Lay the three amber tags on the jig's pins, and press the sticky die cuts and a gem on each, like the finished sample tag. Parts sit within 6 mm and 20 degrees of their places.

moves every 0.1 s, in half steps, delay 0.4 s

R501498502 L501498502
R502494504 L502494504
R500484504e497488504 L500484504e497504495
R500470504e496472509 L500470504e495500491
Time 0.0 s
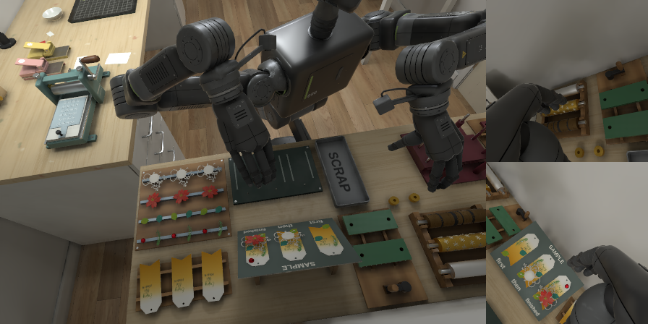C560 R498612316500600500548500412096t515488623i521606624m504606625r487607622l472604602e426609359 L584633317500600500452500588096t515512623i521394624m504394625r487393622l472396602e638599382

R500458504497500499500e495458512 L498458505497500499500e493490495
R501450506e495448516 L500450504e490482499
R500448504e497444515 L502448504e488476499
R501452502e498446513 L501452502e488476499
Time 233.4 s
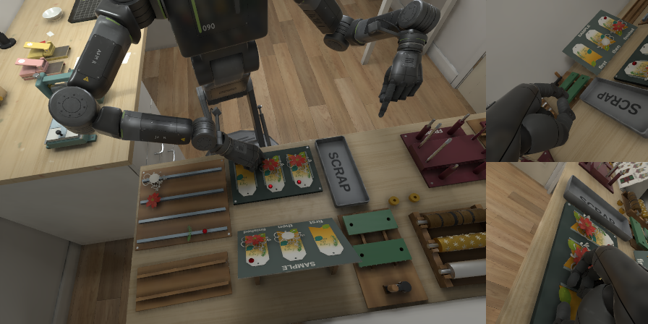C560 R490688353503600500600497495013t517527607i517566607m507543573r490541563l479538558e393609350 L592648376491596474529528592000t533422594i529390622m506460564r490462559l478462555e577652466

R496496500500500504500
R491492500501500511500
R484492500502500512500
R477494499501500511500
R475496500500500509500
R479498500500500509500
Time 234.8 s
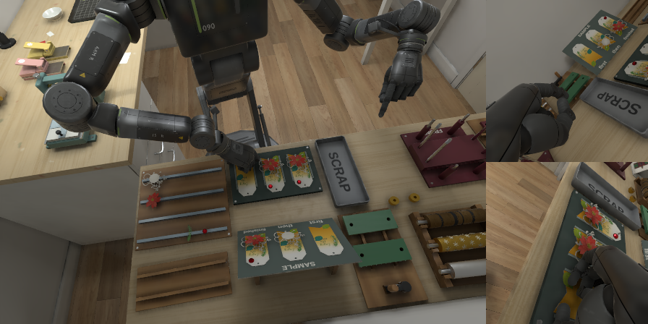C560 R484687353491600501599509495014t517526606i517567608m507543574r490541565l479539560e393605349 L592648376491596474529528592000t533422594i529390622m506460564r490462559l478462555e577652466

Ri499503503
hold
Ri499504504
R496510502
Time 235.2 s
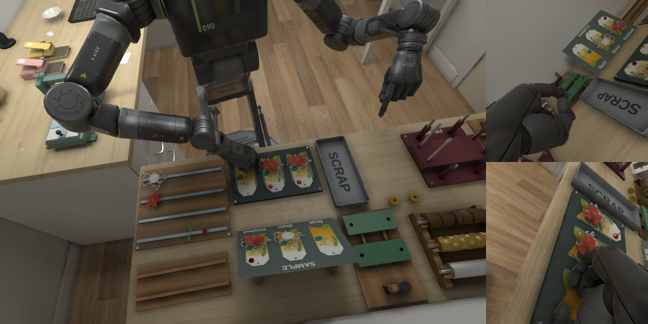C560 R484688353492600501600508495014t517526606i518566606m507543574r490541565l479539560e393605349 L591648377491596474529528592000t533422594i529390622m506460564r490462559l478462555e577652466

hold
R495512503i499505504
Re506502499
Ri499506504
hold
Ri499507505
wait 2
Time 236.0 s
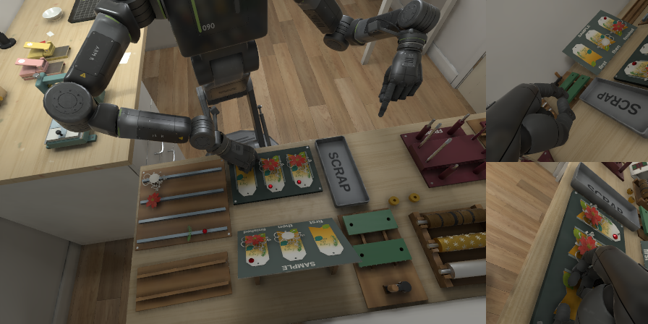C560 R484688353493600501600508495014t517526606i518566607m507543574r490541565l479539560e393605349 L591648377491596474529528592000t533422594i529390622m506460564r490462559l478462555e577652466

R496506502i498508505
R496498500t500503500i499501503
R492478493499498503500t500502499i500499500
R485460481498496501500t500503499i501496498m500500497r500500498l500500498
R469452455499494498500r500500497
R452458433501490497500m500500497l501500497
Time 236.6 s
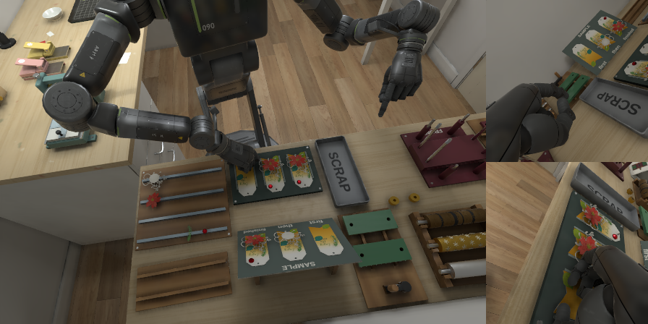C560 R484687353492600501600508495014t517526606i517567608m507543574r490541565l479539560e393605349 L591648377491596474529528592000t533422594i529390622m506460564r490462559l478462555e577652466

R442470418502488495500t500499500i500500501m500500502r500500502l500500501
R438484411501486493500t500501500i500498500m500500501r500500502l500500501
R437494409501484493500t500501501i500500501m500500503r500500503l500500502
R438498411499484494500t500501500i500498499m500500501r500500501
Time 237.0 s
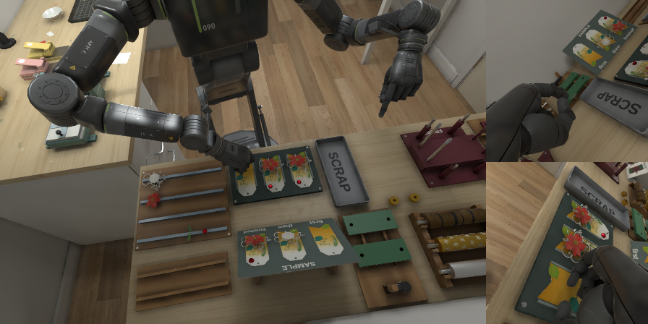C560 R480680347492600500600508498010t517529606i518564607m507543572r490541563l479539558e389599349 L592648376491596474529528592000t533422594i529390622m506460564r490462559l478462555e577652466

R438498411499484494500t500500501i500501500r500500501
R437500409500484496500
R438500411502484495500e516518496
R440500414502486495500e529512487
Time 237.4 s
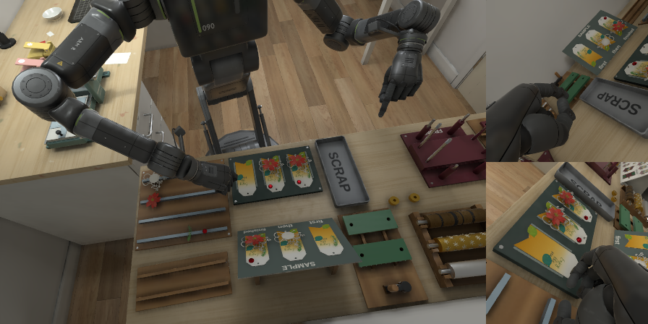C560 R467677328497600500600503509008t517530606i518564608m507543574r490540565l479539559e381598353 L591648376491596474529528592000t533422594i529390622m506460564r490462559l478462555e577652466

R448502424500488496500e534514486
R457508437499492498500
R470514457497494499500
R481520474
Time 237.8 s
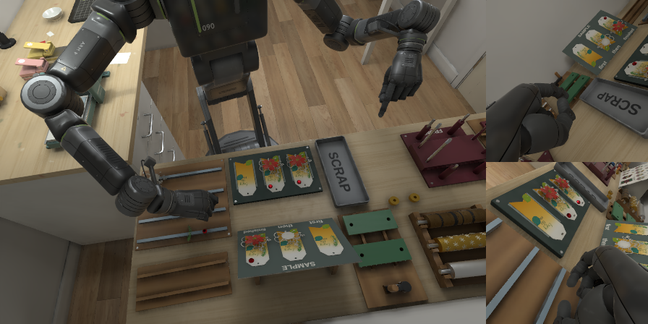C560 R454677309501600501598498520009t517530607i518564608m507543574r490540566l479539559e381603354 L591648376491596474529528592000t533422594i529390622m506460564r490462559l478462555e577652466

R492516489
R496506497
R498498501500500500500
hold
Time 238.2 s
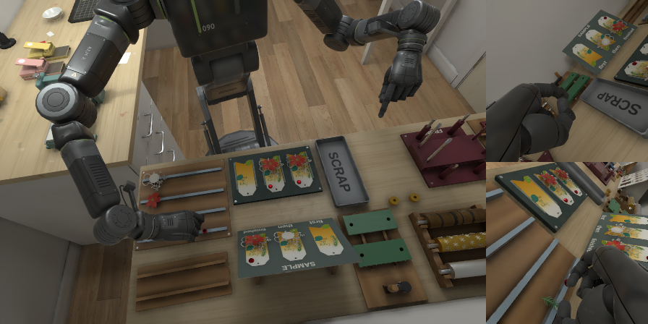C560 R447679297504600501597496525009t517530607i518564608m507543574r490540566l479539559e388607351 L591648376491596474529528592000t533422594i529390622m506460564r490462559l478462555e577652466

hold
hold
hold
hold
hold
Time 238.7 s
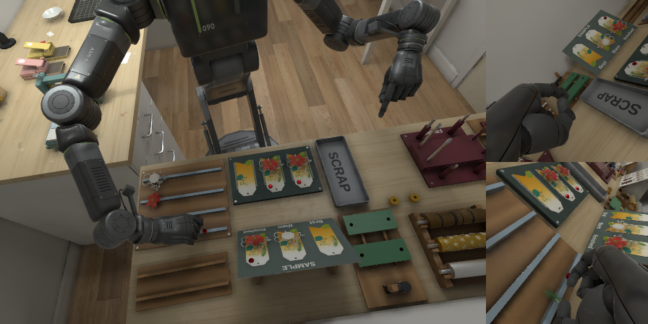C560 R446681296503600501597496525009t517530607i518564608m507543574r490540566l479539559e390608351 L591648376491596474529528592000t533422594i529390622m506460564r490462559l478462555e577652466

hold
R499514514500502500500
R499528523500504500500
R497528520
R498518508
R499510503
R501506502
hold
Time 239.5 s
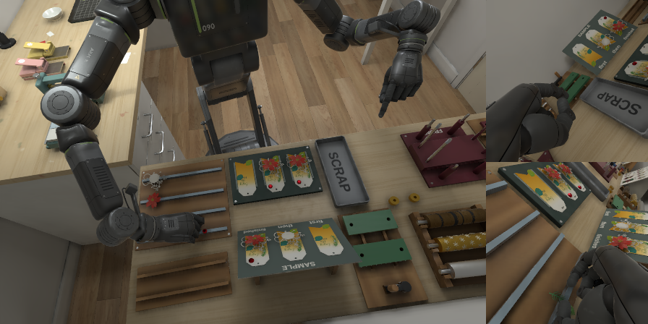C560 R446684298503600501597497524009t517530607i518564608m507543574r490540566l479539559e388609352 L591648376491596474529528592000t533422594i529390622m506460564r490462559l478462555e577652466

R500500500
Rt500503499i500497500
Rt500505499i500495500
hold
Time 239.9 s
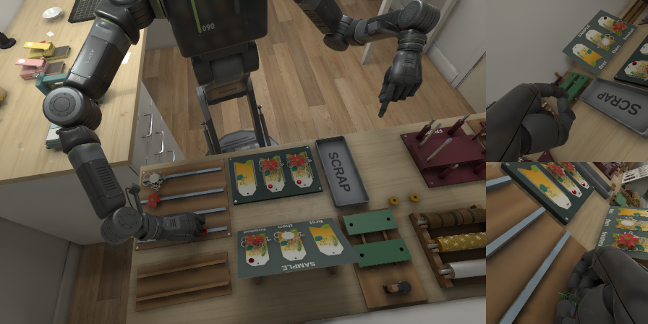C560 R446687299503600501597497524009t517530607i518564608m507543574r490540566l479539559e388611352 L591648376491596474529528592000t533422594i529390622m506460564r490462559l478462555e577652466

Rt500502500i500495500
Rt500499499i500499499m500501499r500500499l500500499
Rm500500498r500500497l500501498
Rt500502499i500499499m500500497l501500497
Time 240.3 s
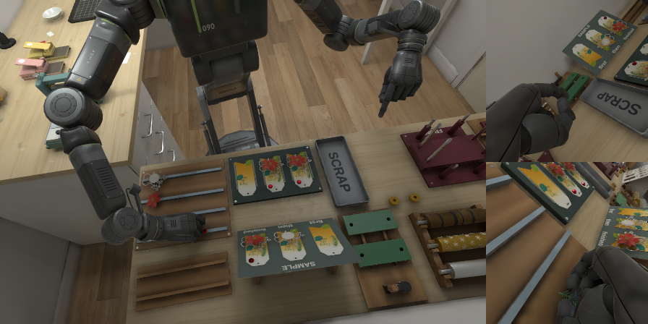C560 R446687299503600501597497524005t517532606i518562608m507543574r490540566l479539559e389611352 L591648376491596474529528592000t533422594i529390622m506460564r490462559l478462555e577652466

Rm500500497r500500497l501500497
Rm500500497l500501498
Ri500499500r500501498
hold
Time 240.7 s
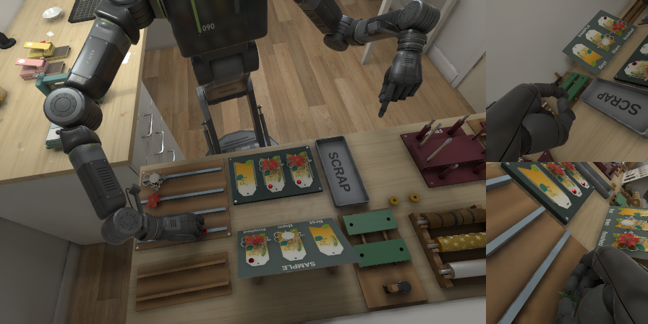C560 R446687299503600501597497524004t517533606i518559607m507544573r490540565l478539558e389611352 L591648376491596474529528592000t533422594i529390622m506460564r490462559l478462555e577652466

hold
Rt500502500i500499500m500501499
R499496503
R499494503i500498500
R501492502
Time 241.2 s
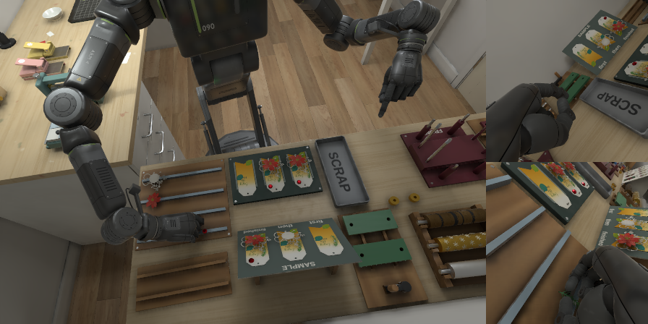C560 R446687299503600501597497524001t517534606i518558607m507543569r490541561l478540555e389611352 L591648376491596474529528592000t533422594i529390622m506460564r490462559l478462555e577652466

R505480504
R510466510500502500500t500502499
R528456526i500498499e477468503
R547458545498502501500
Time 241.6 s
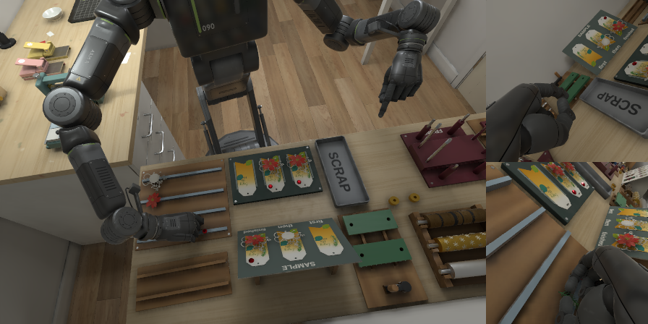C560 R446687299503600501597497524000t517535606i518557607m507544568r490541561l478540555e388611352 L591648376491596474529528592000t533422594i529390622m506460564r490462559l478462555e577652466

R564470561499502503500
R574482569501504502500
R579490571500504500500e504486495
R579496571500504500500e515484490
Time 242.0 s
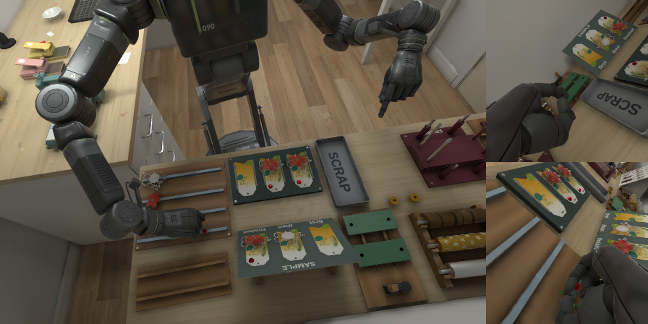C560 R449681302503600501597497523000t517536606i518557608m507544568r490541561l478540555e385607353 L591648376491596474529528592000t533422594i529390622m506460564r490462559l478462555e577652466

R579498571501504502500e525482484
R578500574501504502500
R576500570500504500500
R573500568500504500500
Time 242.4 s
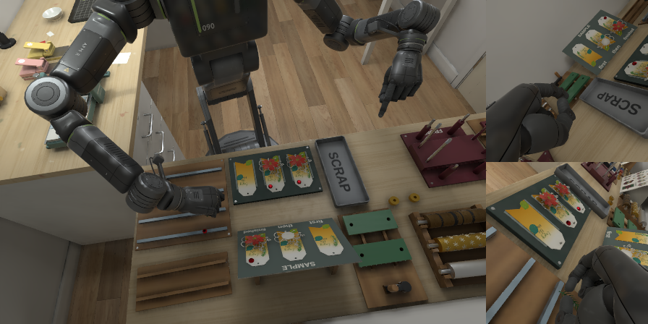C560 R464677315502600500598498521000t517536606i518557608m507544568r490541561l478540555e384603352 L591648376491596474529528592000t533422594i529390622m506460564r490462559l478462555e577652466

R564510559
R550518546500502500500e549494485
R530526531500502500500
R516526517
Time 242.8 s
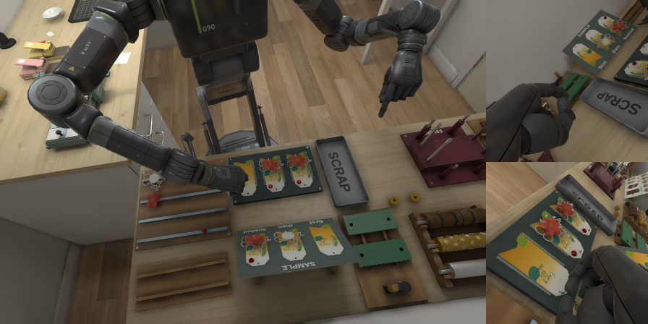C560 R480677330500600500598499518000t517536606i518557608m507544568r490541561l478540555e390600349 L591648376491596474529528592000t533422594i529390622m506460564r490462559l478462555e578652466

R504520507
hold
hold
hold
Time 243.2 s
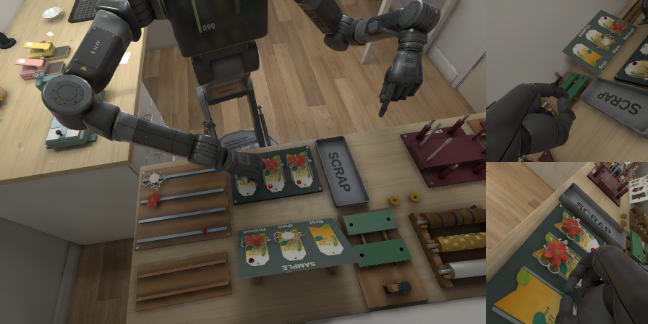C560 R492680340500600500599500516000t517536606i518557608m507544568r490541561l478540555e399599346 L592648376491596474529528592000t533422594i529390622m506460564r490462559l478462555e577652466

R497506499500508500500
R495514498500516500500
R495514498499512498500
R495512498
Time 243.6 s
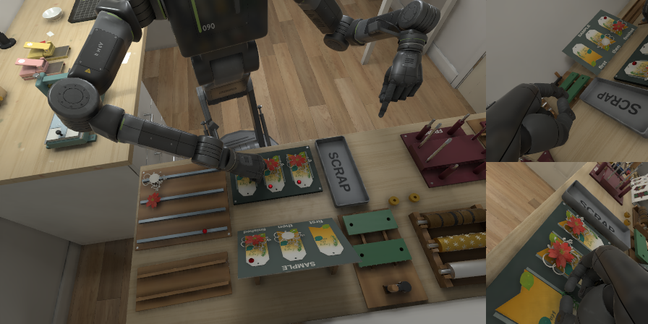C560 R492683341500600500599500516000t517536606i518557608m507544568r490541561l478540555e401600346 L592648376491596474529528592000t533422594i529390622m506460564r490462559l478462555e577652466

R496510500500502500500
R497506499
R498502501t500499500i500501500m500499501r500500501
R498500501t500494502i499507500m500499504r500499503l501499503
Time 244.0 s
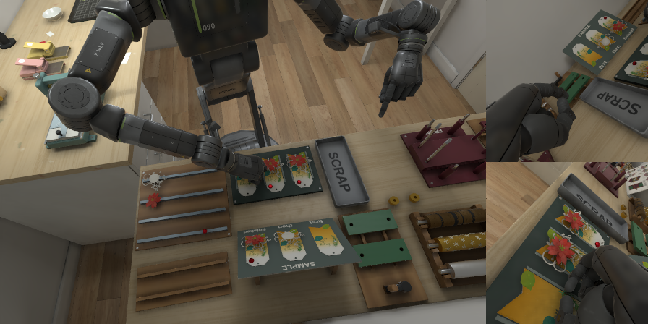C560 R492685341500600500600500509000t517536606i518557608m507544568r490541561l478540555e401600346 L592648376491596474529528592000t533422594i529390622m506460564r490462559l478462555e577652466

Rt500491500i499510500r500498504l501498503
Rt500492500i499509500m499499503l500499503
Rm499500503r500500502l500500502
hold
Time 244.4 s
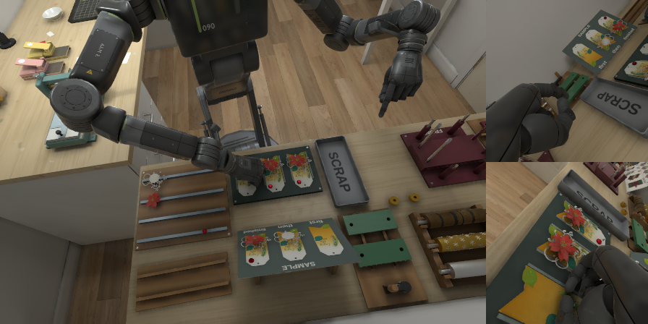C560 R492687340500600500600500508000t517536606i518557608m507544568r490541561l478540555e401601346 L592648376491596474529528592000t533422594i529390622m506460564r490462559l478462555e577652466

hold
hold
hold
R495496498499500503500
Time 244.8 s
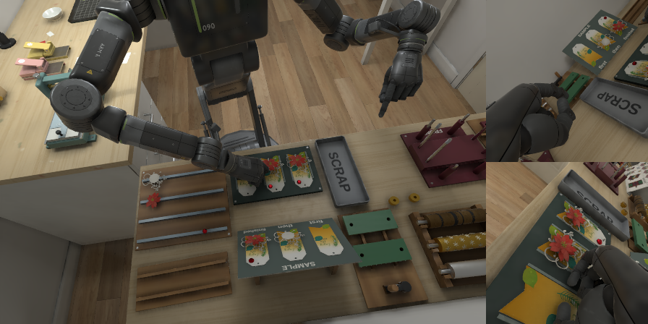C560 R492687340500600500600500508013t517527606i517567607m506543573r491540565l479539559e401601346 L592648376491596474529528592000t533422594i529390622m506460564r490462559l478462555e577652466

R490494494498500505500
R484494488499500507500
R477496483500500509500
R476496481500500509500
R480498484499500507500
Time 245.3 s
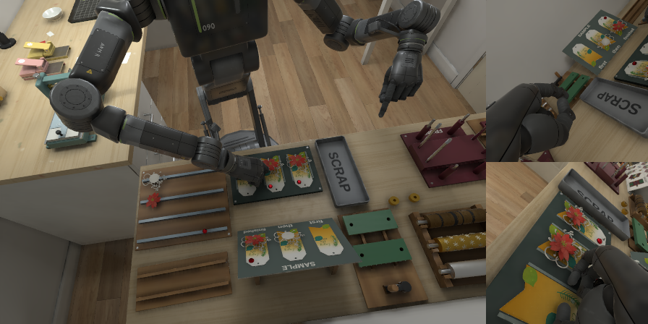C560 R491687340499600500600501508014t517526606i517568608m506543574r491540566l479539560e401601346 L592648376491596474529528592000t533422594i529390622m506460564r490462559l478462555e577652466

R488502491498500505500
R494506497
R498506501
R498508501
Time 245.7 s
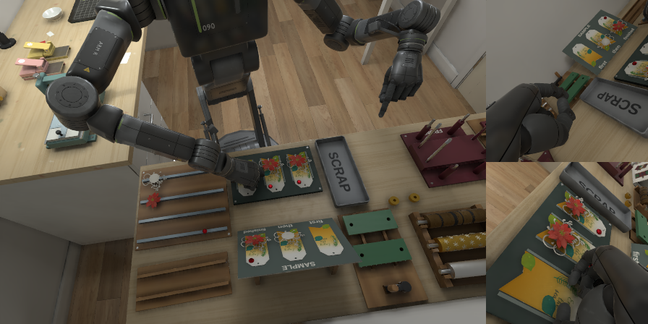C560 R487686337493600499599507508014t517526606i517568608m506543574r491540566l479539560e400599346 L592648376491596474529528592000t533422594i529390622m506460564r490462559l478462555e577652466

R498510501
R496512502
Ri499501502
Ri499502503
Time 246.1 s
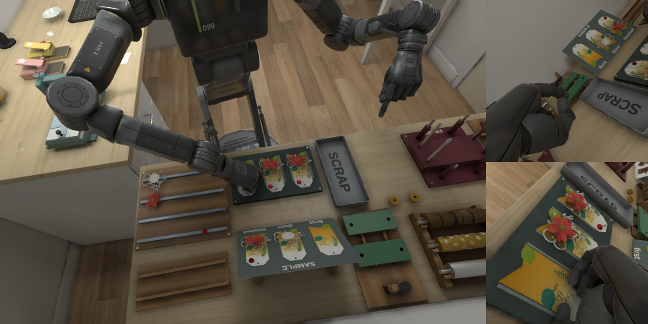C560 R486687336491600499599509508014t517526606i517567607m506543574r491540566l479539560e400599346 L592648376491596474529528592000t533422594i529390622m506460564r490462559l478462555e577652466

hold
Ri499503504
hold
R494506501i499504504
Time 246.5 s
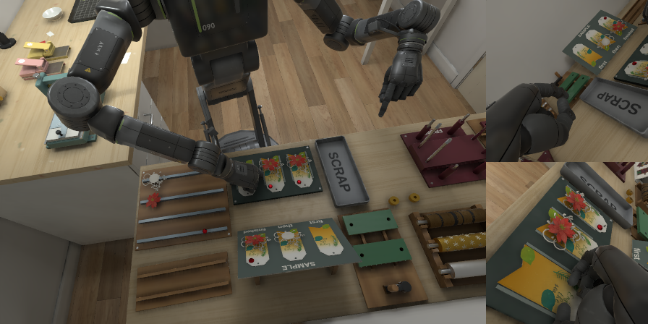C560 R487688336492600499599508508013t517526606i518566606m506543574r491540566l479539560e401600346 L592648377491596474529528592000t533422594i529390622m506460564r490462559l478462555e577652466

R492498502t499497500i498507504e504492498
R485480501501508502500t499491501i497514503e487474500
R474460503500520500500t498490501i497517501e474458503
R446452504499538498500i499510499
R419456510501552497500t500497500i500500498
R404470511501562497500i501496498
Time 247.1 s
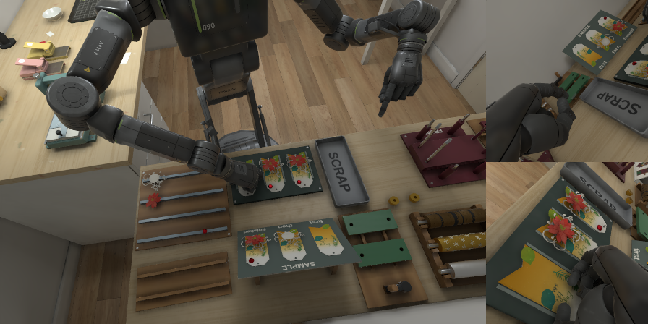C560 R486687336492600499599508508014t517526606i517567608m506543574r491540566l479539560e400599346 L592648377491596474529528592000t533422594i529390622m506460564r490462559l478462555e577652466

R404484511500566496500i501496499
R407494509498568496500
R411498507498570496500i500499500
R415498507498570496500
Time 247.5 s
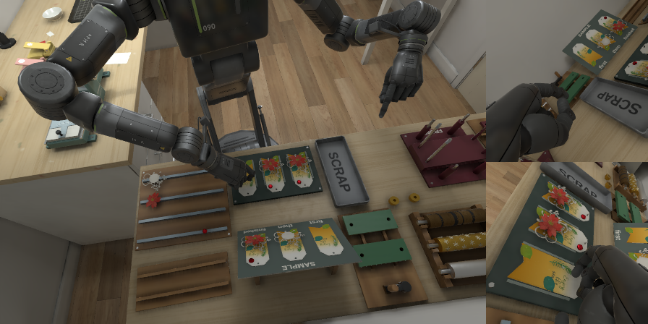C560 R476679336492600501598508483031t515516607i515582609m506543574r491540566l479539560e388590349 L592648376491596474529528592000t533422594i529390622m506460564r490462559l478462555e577652466

R417498506496568497500
R415500507497568499500
R415500507497568499500
R413500508497568499500e469496539
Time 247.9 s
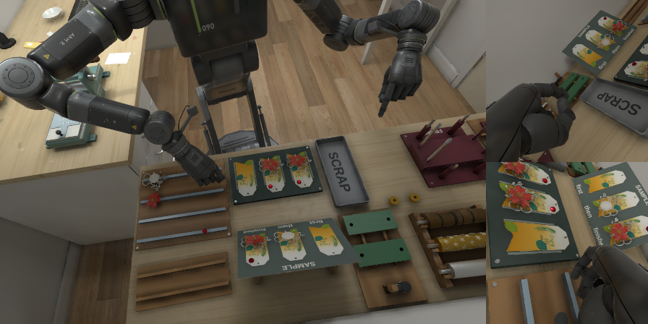C560 R456677339496600503579505439030t516516607i516578608m506543574r491540566l479539560e367596362 L591648376491596474529528592000t533422594i529390622m506460564r490462559l478462555e577652466

R413500508497568499500
R409500508496566500500
R407500509496564502500
R413502508498554501500
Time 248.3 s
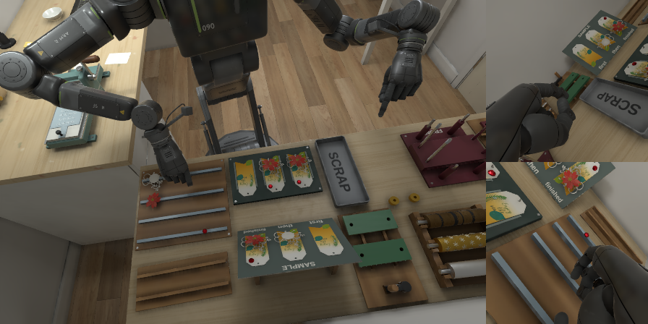C560 R438677340499600501539502408030t516516607i516578608m506543574r491540566l479539560e356599374 L591648377491596474529528592000t533422594i529390622m506460564r490462559l478462555e577652466

R429506507498542501500
R450514504498530501500
R469518501500518500500
R486514499501508502500
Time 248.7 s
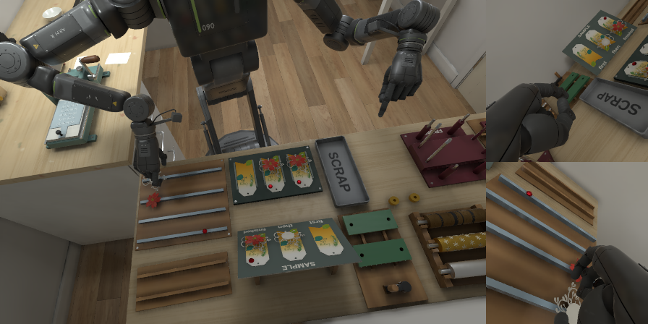C560 R419677342500600498492498400030t516516607i516578608m506543574r491540566l479539560e349598383 L591648377491596474529528592000t533422594i529390622m506460564r490462559l478462555e577652466

hold
hold
R500498500
R502502499
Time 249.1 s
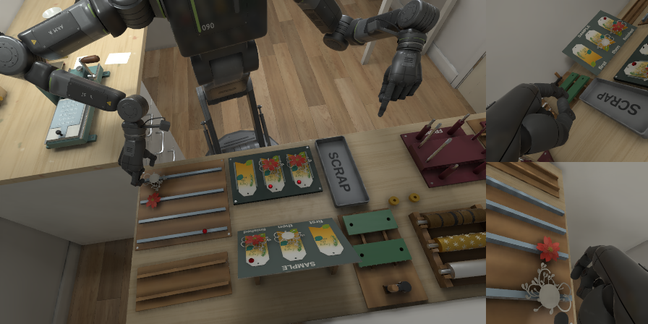C560 R407679343500600497469497405030t516516607i516578608m506543574r491540566l479539560e347597387 L591648377491596474529528592000t533422594i529390622m506460564r490462559l478462555e577652466

R512516493
R521530489
R516528491499500498500
R506518494
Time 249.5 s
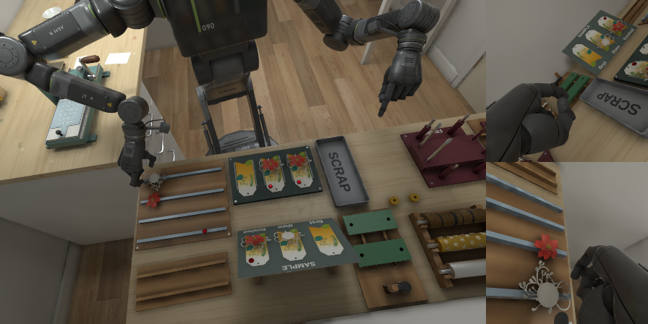C560 R407680343499600498468497405030t516516607i516578608m506543574r491540566l479539560e347597387 L591648377491596474529528592000t533422594i529390622m506460564r490462559l478462555e577652466

R500510500
R500506500
R500504500
hold
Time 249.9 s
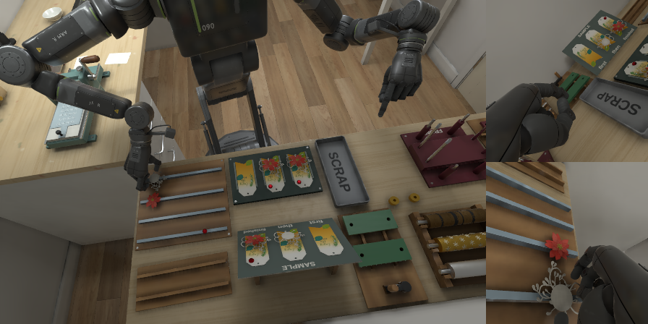C560 R410685342499600497468497405030t516516607i516578608m506543574r491540566l479539560e350600383 L591648376491596474529528592000t533422594i529390622m506460564r490462559l478462555e577652466

hold
Rt500502500i500497500
Rt501505499i501495500
Ri501495500
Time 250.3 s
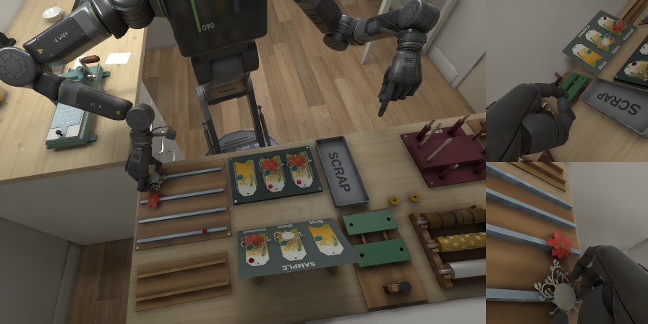C560 R409686342500600497468497405030t516516607i516578608m506543574r491540566l479539560e350601382 L591648377491596474529528592000t533422594i529390622m506460564r490462559l478462555e577652466

Rt501505500i501495500
Ri500495500
Ri500495500
Rt499498500i500499500
Rt500500499i501498499m500500498r499500498l500500498
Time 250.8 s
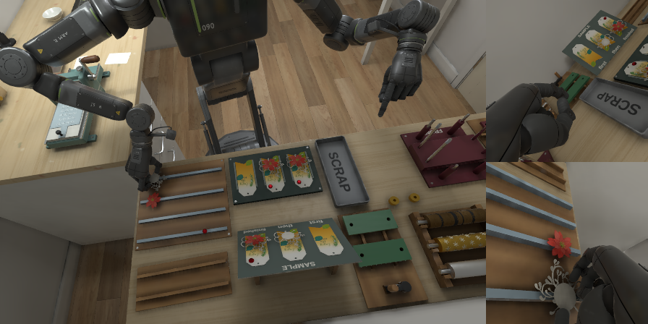C560 R410686342500600497468497405023t517520606i517573608m506543574r491540566l479539560e350601382 L591648377491596474529528592000t533422594i529390622m506460564r490462559l478462555e577652466

Rt500501499i500498499m500500497r500500497
Rt500503499i500496499m501500497r500500497l501500497
Rm501500497r500500497
Rm500500497r500500497l500500498
Rm500500497l500500498
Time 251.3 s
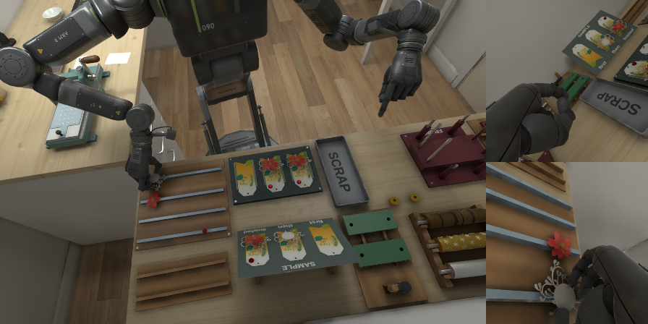C560 R410686341500600497468497405021t516521606i517570607m506543573r490540565l479539559e350601382 L591648377491596474529528592000t533422594i529390622m506460564r490462559l478462555e577652466

Rm500500497r500501498l500501498
Rm500501498
R499498498
R499496498
